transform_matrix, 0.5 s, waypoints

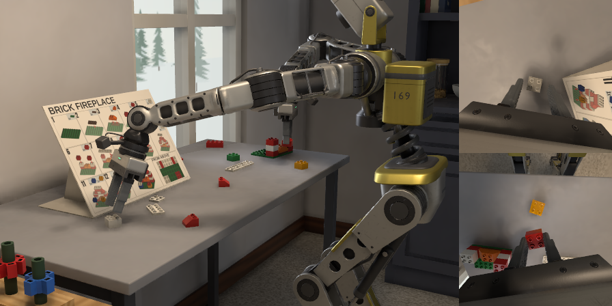R 322 -47 90, 0 1 -100, -23 97 1, 30. L 446 679 52, 20 31 -93, 84 -54 0, 50. Base. Camera -439 1731 479, 47 -86 -22, -88 -48 0
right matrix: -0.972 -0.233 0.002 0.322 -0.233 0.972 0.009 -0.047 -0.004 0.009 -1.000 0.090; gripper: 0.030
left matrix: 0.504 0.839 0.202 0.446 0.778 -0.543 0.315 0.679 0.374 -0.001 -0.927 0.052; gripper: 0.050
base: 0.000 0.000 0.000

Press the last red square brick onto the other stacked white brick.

right matrix: -0.993 0.116 0.002 0.388 0.116 0.993 0.001 -0.200 -0.002 0.001 -1.000 0.108; gripper: 0.020
left matrix: 0.504 0.840 0.202 0.445 0.778 -0.543 0.315 0.679 0.375 -0.002 -0.927 0.052
